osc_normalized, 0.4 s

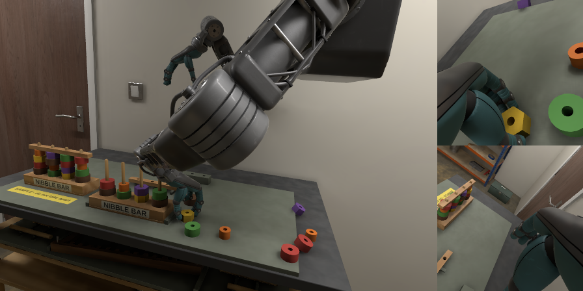R 483 -147 403, 0 0 -100, 100 0 0, 96, tips 15 -12 123, 21 106 124, 4 106 125, -13 107 122. L 331 113 31, 0 0 -100, 56 83 0, 34, tips 15 -20 124, 23 -69 126, 6 -69 125, -10 -40 66. Base. Camera 94 735 400, 24 -94 -23, -96 -26 7

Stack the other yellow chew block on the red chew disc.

[0.000, 0.000, 0.000, 0.000, 0.000, 0.000, -1.00, 0.000, 0.000, 0.000, 0.000, 0.000, 0.000, 0.000, 0.000, 0.000, 0.000, 0.000, 0.000, -0.002, -0.002, 0.189, 0.000, 0.000, 0.000, 0.66, 0.011, -0.127, -0.032, -0.004, 0.049, -0.015, -0.005, 0.040, -0.018, 0.000, 0.000, -0.032, 0.000, 0.000, 0.000]
